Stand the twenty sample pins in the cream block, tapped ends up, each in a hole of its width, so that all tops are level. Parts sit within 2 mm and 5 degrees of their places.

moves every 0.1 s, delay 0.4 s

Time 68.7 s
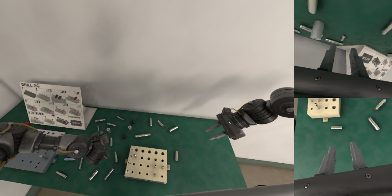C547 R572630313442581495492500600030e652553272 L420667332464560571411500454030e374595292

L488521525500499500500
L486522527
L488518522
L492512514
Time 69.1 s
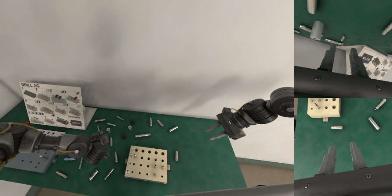C547 R572630313442582495492500600030e652553272 L420667332464560571411500454030e374595292

L495507508
L498503503
L499502501500500500480
hold
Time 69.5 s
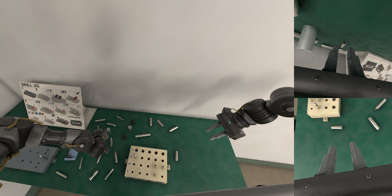C547 R572630313443582495492500600030e652553272 L415676342463560571412500453020e377592296

hold
hold
L500500500
hold
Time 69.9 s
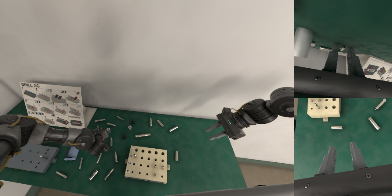C547 R572630313443582495492500600030e652553272 L414678344463560571412500453020e379592298

hold
L504487497
L509473493500500499500
L518459487499499494500
L527454482499498489500
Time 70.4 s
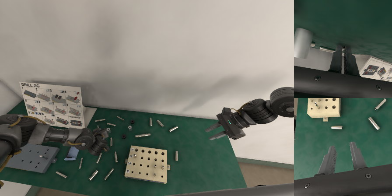C547 R572630313443582495492500600030e652553272 L414678344463560571412500453007e379592298

L536453477498497483500e484538447
L542457473497496478500e498541453
L547463470496494475500e512543461
L550469469495492473500e524541473
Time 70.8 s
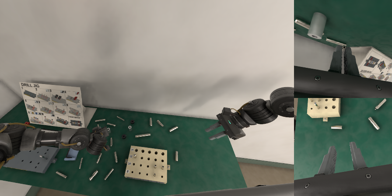C547 R572630313442582495492500600030e651553272 L417669341464562570412502453007e373595291

L553474467493491472500e534539483
L555478465490490471500e540536490
L557483463488489470500e545534494
L557486462486488471500
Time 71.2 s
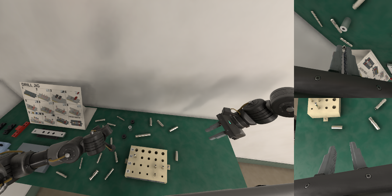C547 R572630313443582495492500600030e652553272 L435651330481575564420526446007e371612271

L558490461484488472500
L559492461482488473500
L558496461481487474500
L558498460479487475500
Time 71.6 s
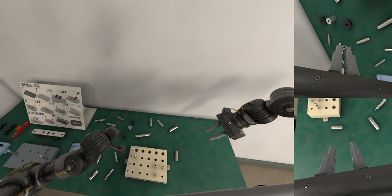C547 R572630313442582495492500600030e652553272 L454644318502584553440544433007e386627265

L557502460478487477500
L556506460477488479500
L555512461477489481500e550513459
L552517463477490483500
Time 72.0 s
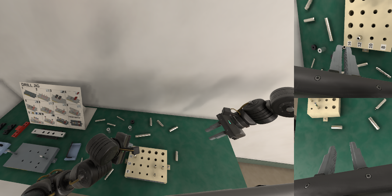C547 R572630313443582495492500600030e651553272 L480640300531589533474541413007e406637261

L544525469482493487500
L534530476488495492500
L521529484
L510523492
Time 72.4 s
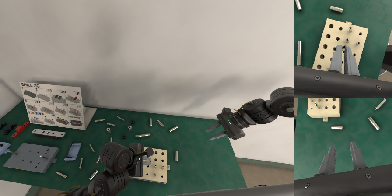C547 R572630313443582495492500600030e652553272 L502644285552585512498515401007e427645248

L503514497500500500500
hold
hold
hold
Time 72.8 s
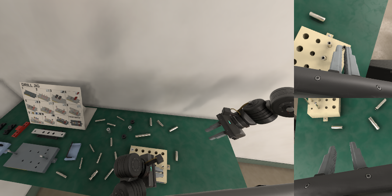C547 R572630313442582495492500600030e651553272 L514654276560580503505500400007e443646229

L500501501
L500503501499500500500
L500505501
L500506500
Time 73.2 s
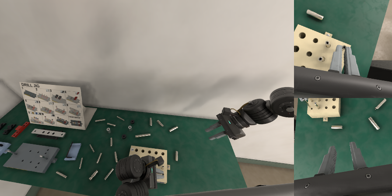C547 R572630313443582495492500600030e652553272 L515657276560580503505500400007e446645224

L500506500
L500505500
L500505500
L499506500
